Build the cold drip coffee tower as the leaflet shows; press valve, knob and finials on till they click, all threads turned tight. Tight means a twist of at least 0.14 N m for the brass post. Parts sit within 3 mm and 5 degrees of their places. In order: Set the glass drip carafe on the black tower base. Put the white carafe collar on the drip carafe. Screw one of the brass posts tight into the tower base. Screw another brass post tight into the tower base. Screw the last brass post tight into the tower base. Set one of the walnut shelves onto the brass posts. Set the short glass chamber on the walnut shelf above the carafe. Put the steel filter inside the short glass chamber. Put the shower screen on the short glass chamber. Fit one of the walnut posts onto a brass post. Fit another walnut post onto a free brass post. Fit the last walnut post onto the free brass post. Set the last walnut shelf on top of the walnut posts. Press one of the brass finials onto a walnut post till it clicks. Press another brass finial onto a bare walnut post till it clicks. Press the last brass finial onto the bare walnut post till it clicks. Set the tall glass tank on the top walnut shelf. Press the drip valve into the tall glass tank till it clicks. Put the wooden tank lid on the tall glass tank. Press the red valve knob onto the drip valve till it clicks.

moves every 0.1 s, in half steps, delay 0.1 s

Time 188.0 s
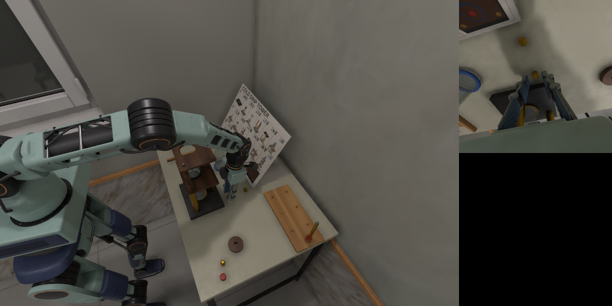C548 R492708380484598493541500409034e458578342

hold
hold
R500500500500500500466
hold
hold
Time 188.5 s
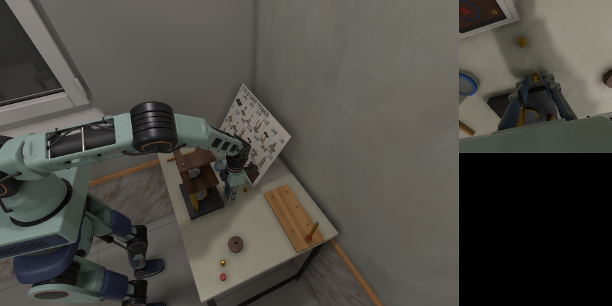C548 R492711380484598493541500409034e458580342

hold
hold
hold
R500498500
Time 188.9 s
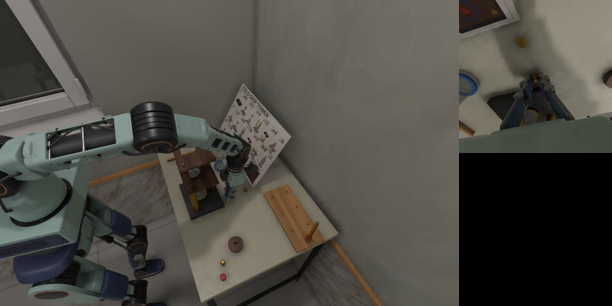C548 R492711380484598493541500409017e458580342

R500482500
R500458500500502500500
R500428500500504500500
R500404500500504500500
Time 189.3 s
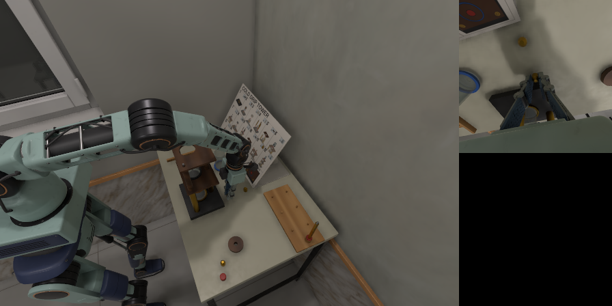C548 R492706380484599493540500408016e458576341

R502382501500504500500
R500372500499506502500
R499366502499506502500
R497364503499504502500
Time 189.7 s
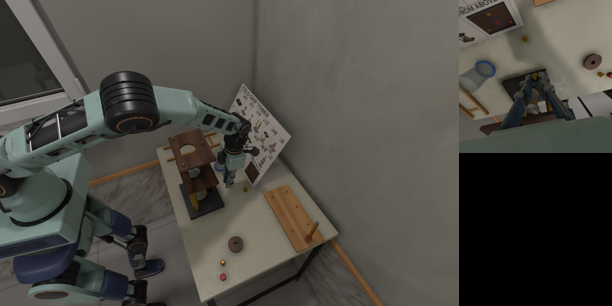C548 R492682380485599494537500407016e453558337

R493364511499504502500
R489368520499506504500
R481374534499506502500
R469380546499506502500
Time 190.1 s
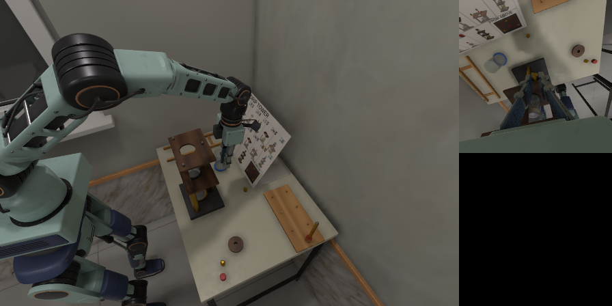C548 R491653382484599495533500406016e444542335

R454392556499506502500
R442406561499504502500
R430432552499504502500
R419452541499504502500
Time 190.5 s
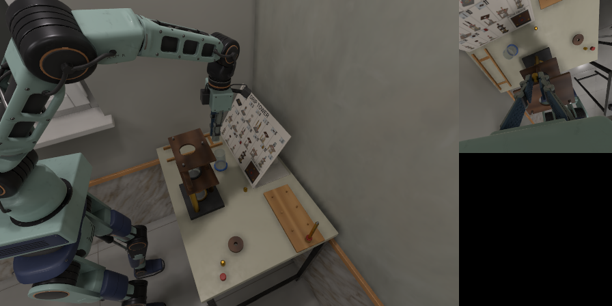C548 R480627395484599495529500404016e432528339

R411476522499504502500
R403490505499504502500
R402506486501504502500
R408514472502504501500
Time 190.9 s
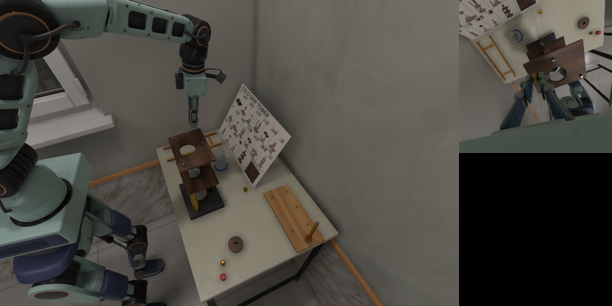C548 R463623399484599495526500404016e423521338

R433518472
R460514479499502502500
R482510489
hold
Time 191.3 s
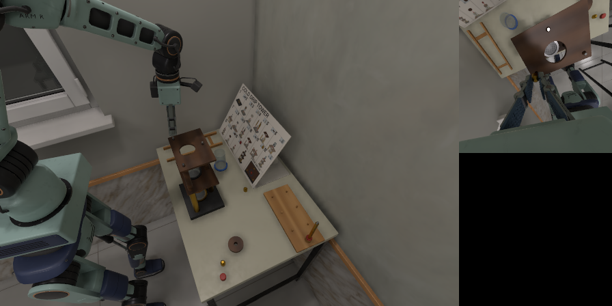C548 R447626394484599496524500403016e413514335

hold
hold
R500500500
hold
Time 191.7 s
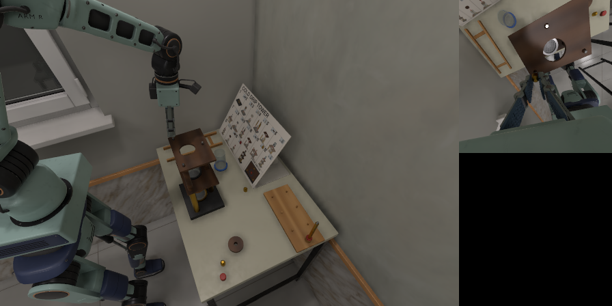C548 R447626393483598496524500403016e413514335

R500508500
R502514501
R502518501
R500518500
R500518500
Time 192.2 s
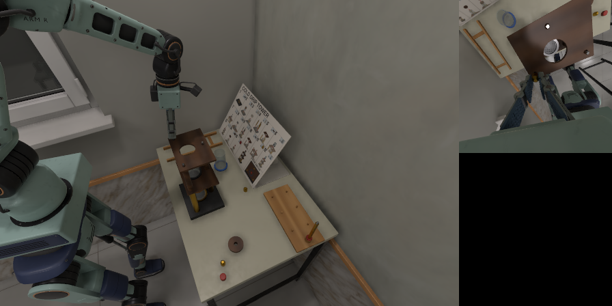C548 R447629393483598496524500403016e414515335

R500518500498500499500
R499520502
R500520500
R500522500
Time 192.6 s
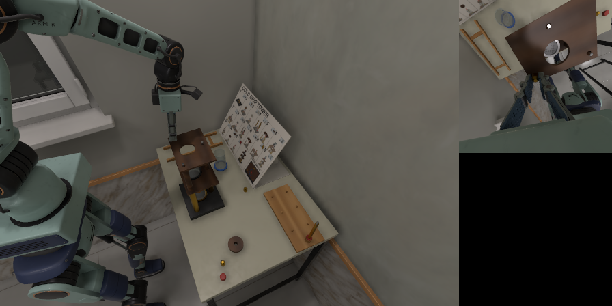C548 R447632393483598495524499403016e416516336

R500520500
R500514500
R500508500
hold
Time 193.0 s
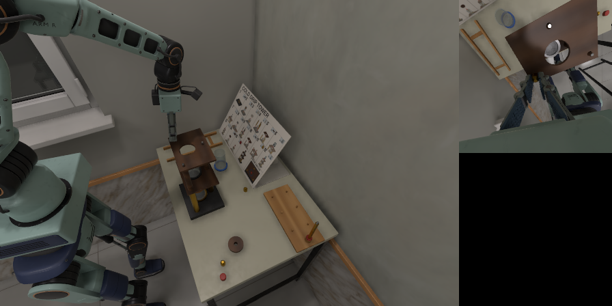C548 R447632393483599495524499403016e416516336

hold
R501508498500500500517
hold
R500506500
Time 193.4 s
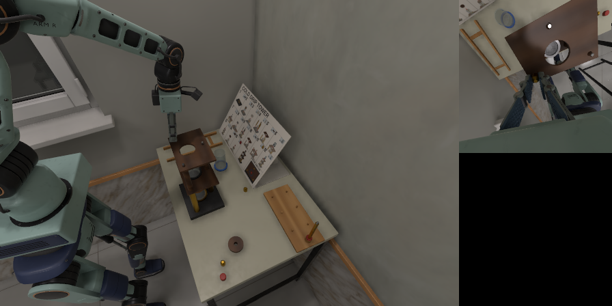C548 R447633393483598495524499403026e417516336

hold
hold
hold
R500492500
R500474500
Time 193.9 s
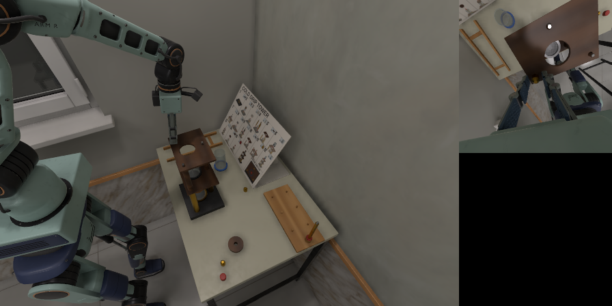C548 R447632393483598495524499403033e416516336

R501464502
R507468506
R523478514
R545486526501500498500
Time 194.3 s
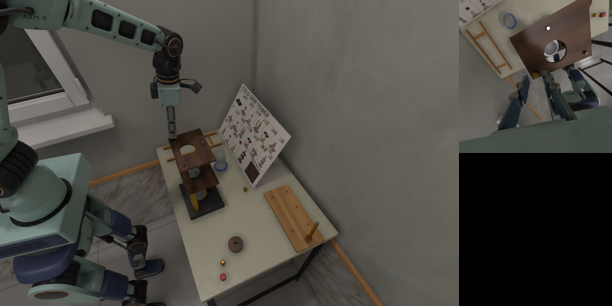C548 R448626394484599495524499403033e414515335

R571496535
R595506540501500496500
R611520534502500494500
R617532521502500494500
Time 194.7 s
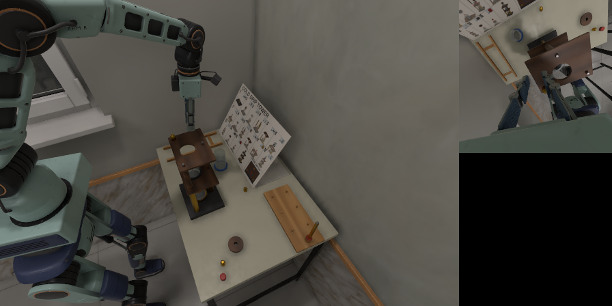C548 R465626402485599496524499403034e424522339

R615548504502500494500
R611562486502500492500
R600574475502500492500
R590586466502500492500
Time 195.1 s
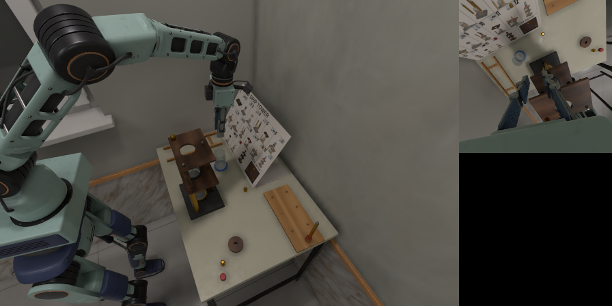C548 R492639400489599496524499403034e441540344

R577598460502500492500
R564604461504500493500
R551612464503500490500
R539620471503500490500
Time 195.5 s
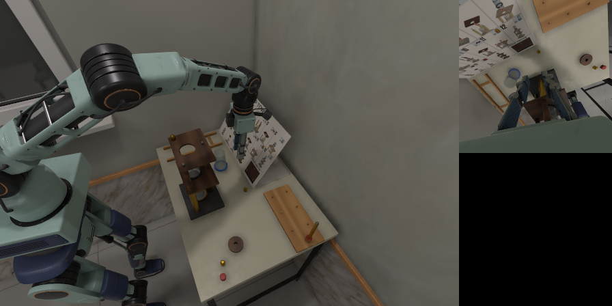C548 R505659393492600498524500403033e448551343

R526622480502500492500
R516624486502500492500
R508620492
R503610497502500494500
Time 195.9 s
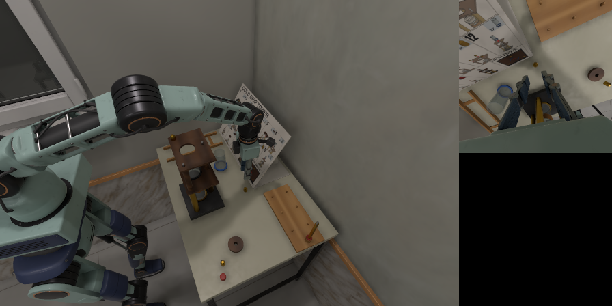C548 R510688389497600499524499403033e456570344

R502586501502500494500
R499560502
R500536500501500496500
R498516499
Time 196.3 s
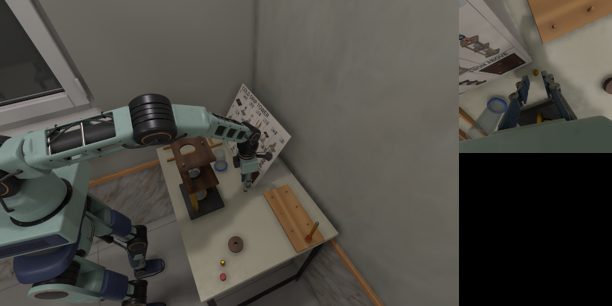C548 R510703389499600499524499403033e457579346

hold
R500498500
hold
hold
R500518500
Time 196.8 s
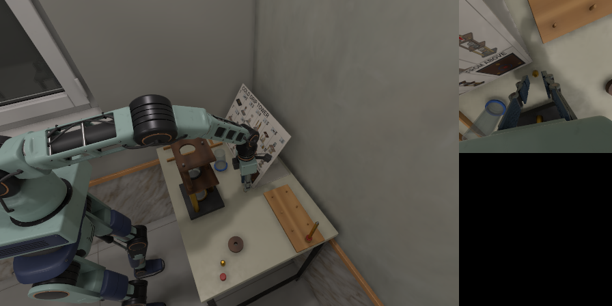C548 R510703389500600499524499403033e457578346

R500534500
R500540500
R500532500
R500520500
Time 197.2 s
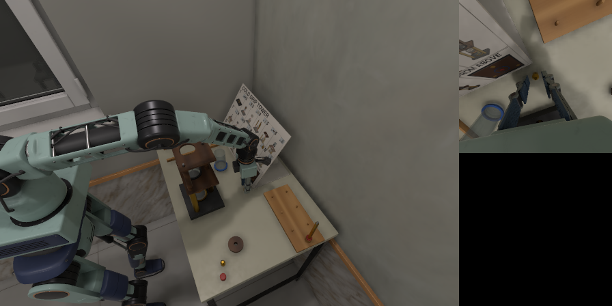C548 R511710389500600499524500403033e458584347

hold
hold
hold
R500500500500500500466
hold
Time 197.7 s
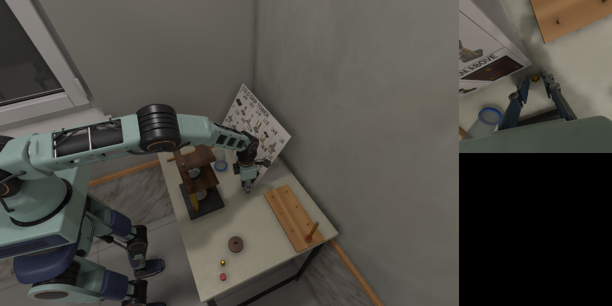C548 R510711389500600499524499403033e458585347

hold
hold
hold
hold
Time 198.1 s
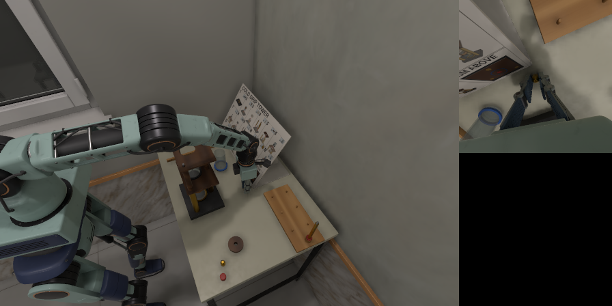C548 R510711389500600499524500403017e458585347

R500488500
R501470498
R500444494
R499418487
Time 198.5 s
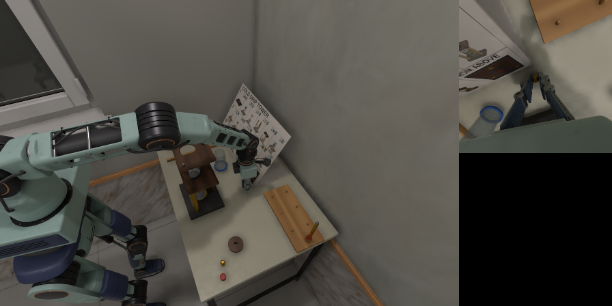C548 R511707389500600499524499403017e457579346

R500394475
R498386460
R496382443
R493388432
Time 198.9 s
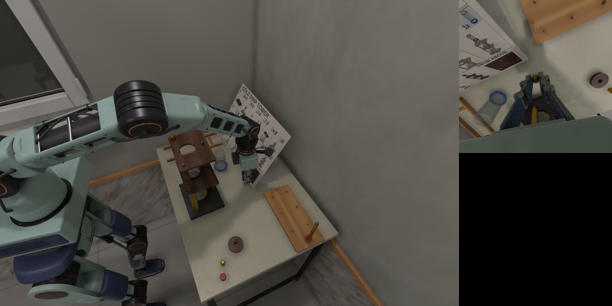C548 R510687384501600500524499403017e455565340

R488390427
R484398421
R476400419
R466404417
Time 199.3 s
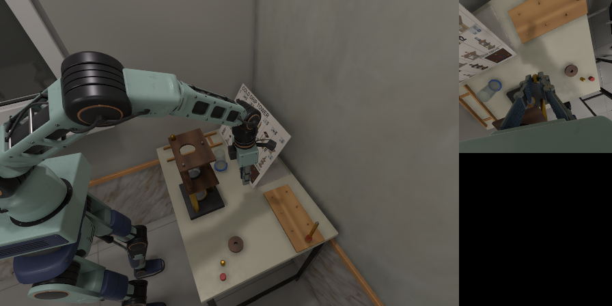C548 R508664368501600500524500403017e446546327

R453410428
R441416443
R427426462
R416436482
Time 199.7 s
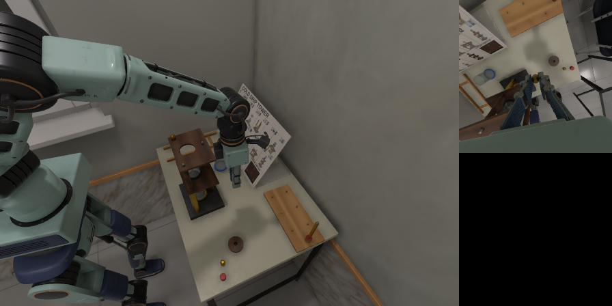C548 R496642352501600500524500403017e427525316

R403444505
R393452528
R394462542
R405472547
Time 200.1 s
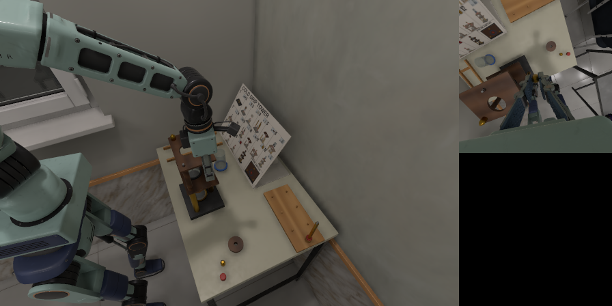C548 R478631353501600500524499403017e412514318

R424484544
R445492535
R469498523
hold
